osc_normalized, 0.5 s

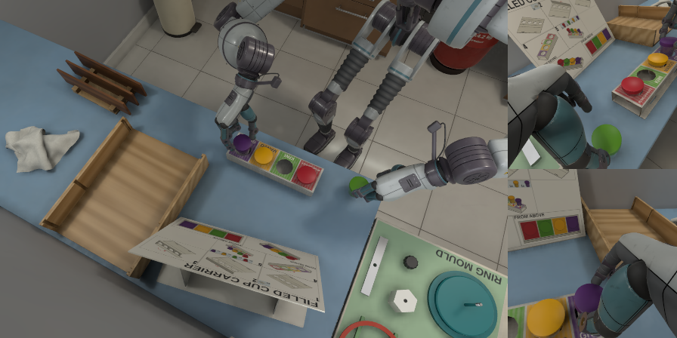R 651 -78 871, 10 38 -92, 96 -27 0, 31, tips 22 22 153, 22 92 155, 9 55 79. L 511 287 890, -7 -36 -93, -97 23 -1, 46, tips 22 -12 153, 21 -103 155, 9 -54 93. Camera 957 284 1735, -28 -29 -92, -69 72 -1

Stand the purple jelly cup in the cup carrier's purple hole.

[-0.001, -0.001, -0.134, 0.000, 0.000, 0.000, 0.73, 0.000, -0.017, 0.005, -0.004, 0.017, 0.005, 0.000, 0.000, 0.000, 0.000, -0.001, 0.000, 0.000, 0.000, 0.000, 0.22, 0.000, 0.000, 0.000, 0.000, 0.000, 0.000, 0.000, 0.000, 0.000]
